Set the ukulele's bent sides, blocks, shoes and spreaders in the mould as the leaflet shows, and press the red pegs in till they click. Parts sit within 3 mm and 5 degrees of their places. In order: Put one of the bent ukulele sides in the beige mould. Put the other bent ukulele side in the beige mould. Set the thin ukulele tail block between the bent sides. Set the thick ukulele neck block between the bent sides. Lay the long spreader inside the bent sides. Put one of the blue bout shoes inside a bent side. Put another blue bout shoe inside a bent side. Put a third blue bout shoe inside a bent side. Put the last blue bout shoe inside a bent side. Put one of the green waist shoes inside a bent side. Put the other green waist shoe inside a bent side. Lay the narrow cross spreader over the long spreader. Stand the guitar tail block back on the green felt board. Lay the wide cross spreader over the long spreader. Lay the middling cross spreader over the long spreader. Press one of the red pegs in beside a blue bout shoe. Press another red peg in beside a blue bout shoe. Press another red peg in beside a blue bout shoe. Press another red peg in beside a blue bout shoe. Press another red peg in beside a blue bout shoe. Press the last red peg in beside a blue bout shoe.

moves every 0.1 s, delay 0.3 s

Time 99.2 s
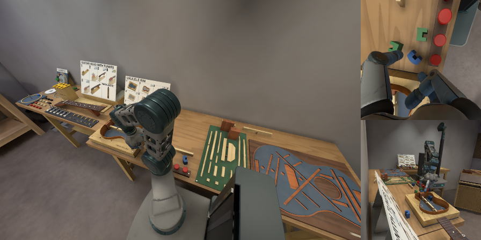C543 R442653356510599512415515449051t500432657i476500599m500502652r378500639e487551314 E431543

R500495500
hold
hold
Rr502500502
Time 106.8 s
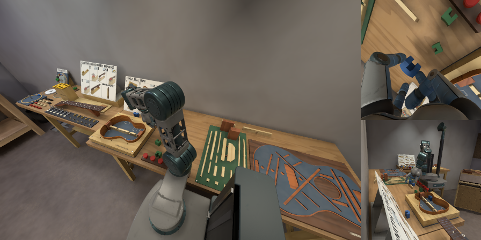C543 R463640388526595516409518537036t500441657i476500599m500496647r437500661e488552328 E431543

Rt500518497m500486489r481500494
hold
hold
B504500500
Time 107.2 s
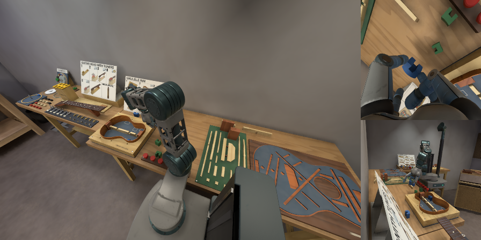C543 R464640388526595516409518537036t500448659i476500599m500502650r414500657e488552328 E431543

B514500501
B528500502
B541500503
B551500503
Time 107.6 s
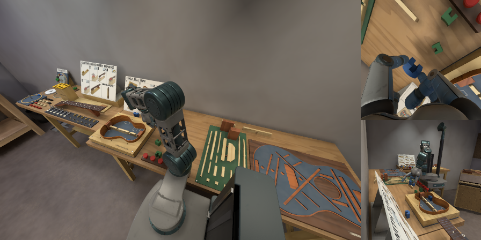C543 R463640388526595516409518537035t500448659i476500599m500502650r402500653e487552328 E431543

B557500504
B558500504
B554500504
B546500503
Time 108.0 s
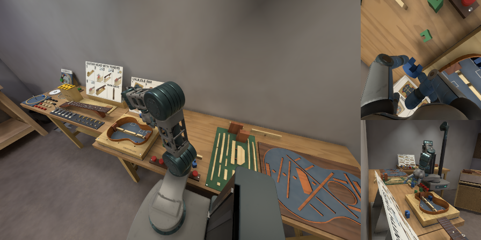C543 R463640388526595516409518537035t500448659i476500599m500502650r401500653e487552328 E431543

B535500503
B521500501
hold
hold
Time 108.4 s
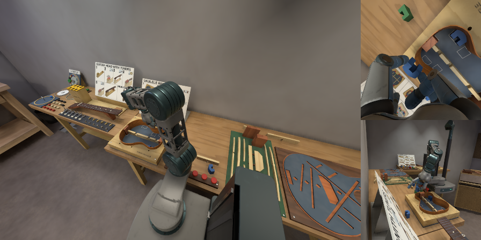C543 R464640388526595516409519537035t500448659i476500599m500502650r401500653e488552328 E431543

hold
hold
R499509500
R500518500
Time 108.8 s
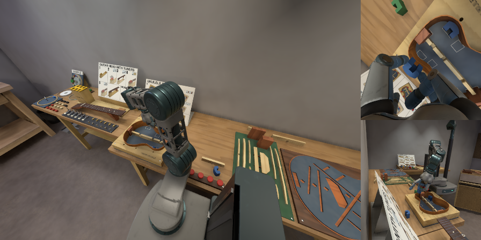C543 R463640388526595516409518537035t500448659i476500599m500502650r401500653e487552328 E431543

R500526500
R500530501
R500531500500500500500
R499530500
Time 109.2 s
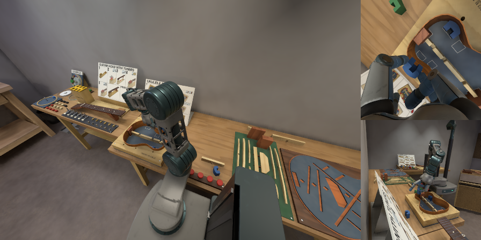C543 R463644388526595516409519537035t500448659i476500599m500502650r401500653e487552329 E431543

R499525500
R500518500
R500509500
hold
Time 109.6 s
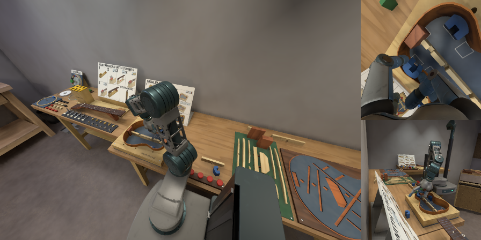C543 R463657388526595515409519538035t500448659i476500599m500502650r401500653e483554333 E431543

hold
R503500501502500503500
R507502502504500506500
R508502503503500505500
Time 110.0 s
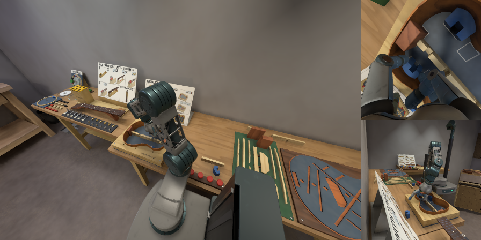C543 R463662388526595516409519538035t500448659i476500599m500502650r401500653e481555335 E431543

R505502504
R501502504
hold
R501500501
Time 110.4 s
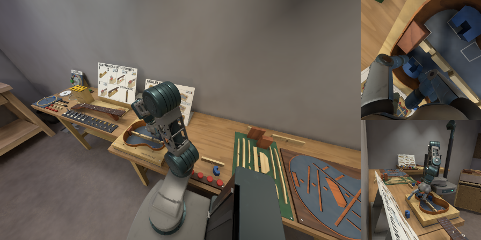C543 R465662389521596519408512538035t500448659i476500599m500502650r401500653e485554334 E431543

R501500501
R501500502
R501501502
hold
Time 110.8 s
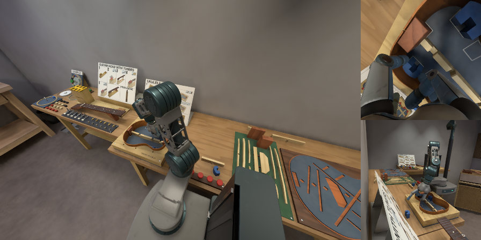C543 R466663390521596519408512538035t500448659i476500599m500502650r401500653e485554334 E431543

R502502501
hold
hold
Rt500487500m500505504r484500491
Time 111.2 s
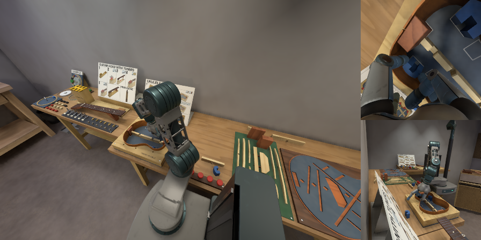C543 R466663390521596519408512538035t500448659i476500599m500502650r401500653e485554335 E431543

Rt500478498m500507506
R502501501t500473497m500509506r486500492
Rt500472496m500506504r491500494
Rt500471495m500500499r493500495
Rm500497498r494500496
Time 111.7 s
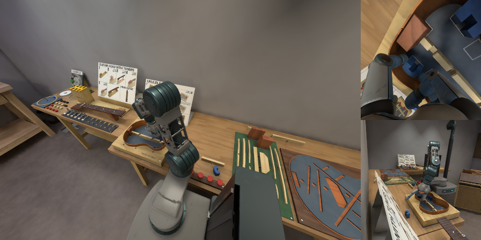C543 R465663391521596519408512538043t500443658i476500599m500505653r390500647e485554335 E431543

Rt500476497m500496498r495500497
Rt500480498r495500497
Rt500484499r495500496
Rt500487500
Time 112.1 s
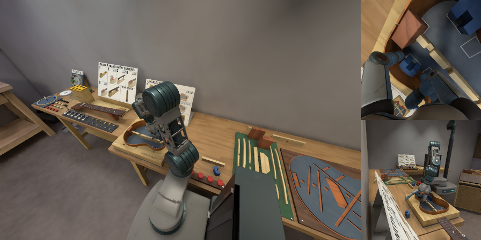C543 R464663391520596520408511538056t500434657i476500599m500509655r381500641e485555335 E431543

Rt500487500
Rt500486499
R509501500500500499500m500500499
Rt500484498
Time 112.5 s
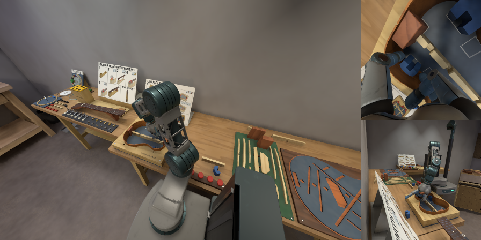C543 R464663391520596519408511538051t500436659i476500599m500506654r375500637e485554335 E431543

hold
R508501499
R507499497
R506497495t500485499
R506494493
R505490493t500486499
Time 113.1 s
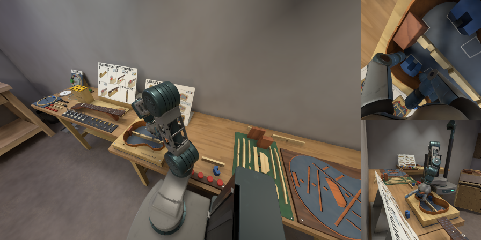C543 R464663391520596520409511539050t500437660i476500599m500506653r374500636e485554335 E431543

R505486494t500487499
R504481495
R503478496t500488499
R503477498
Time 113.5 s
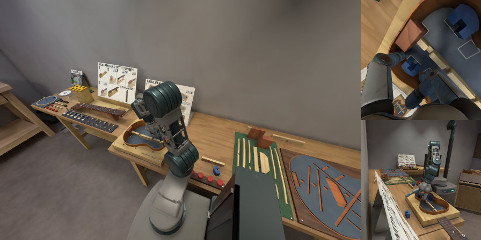C543 R464661389520596520408511539052t500435660i476500599m500506653r374500636e486553332 E431543

R503479499t500489499
R502485499
Rm500500501
Rt500499500
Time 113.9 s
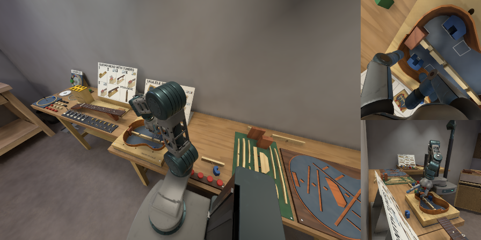C543 R464652387520596520409511539058t500429660i476500599m500506653r374500636e489552328 E431543

R499500500m500499502
hold
hold
hold
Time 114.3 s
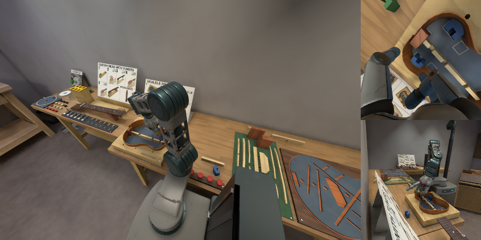C543 R465648387521596519408512538065t500422660i476500599m500506653r374500636e490551327 E431543

Rt500511499m500508501
Rt500534501
Rt500532501m500508501
R501500500t500526500m500508500
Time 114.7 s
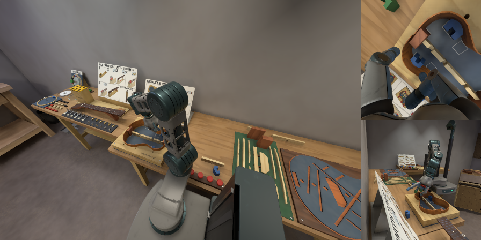C543 R464648387521596519408512538064t500422660i476500599m500505655r374500636e490551327 E431543

Rt500523498m500508500
Rt500522497m500508500
Rm500509500
Rm500510501
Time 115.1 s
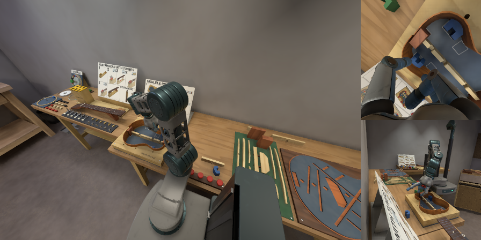C543 R465648387521596519408512538038t500459660i476500599m500516656r374500636e490551327 E431543

Rm500511501
Rm500512501
Rm500512501
Rm500512501
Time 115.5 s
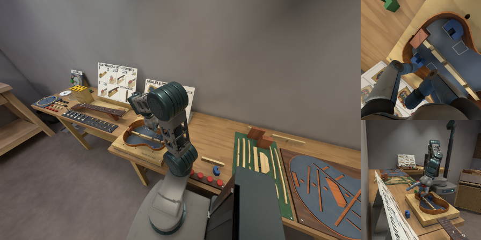C543 R465648387521596519408512538030t500478658i476500599m500527656r374500636e490551327 E431543

Rm500513501
R499496503500503500500m500510500
R498489508499509501500
R496488514499518502500
